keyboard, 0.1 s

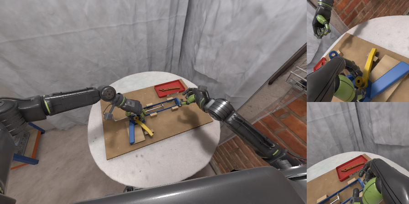R 147 477 399, -68 67 31, 42 1 91, 18, tips 17 24 106, 17 70 108, 6 44 74, -10 40 66, -22 39 59. L -94 562 323, 0 100 0, -100 0 -4, 32, tips 15 -23 124, 24 -70 126, 6 -71 125, -10 -40 66, -21 -39 60. Base. Head -9 52. Camera 625, 0 79 61, 100 0 0

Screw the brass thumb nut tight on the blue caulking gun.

L> q6 x1
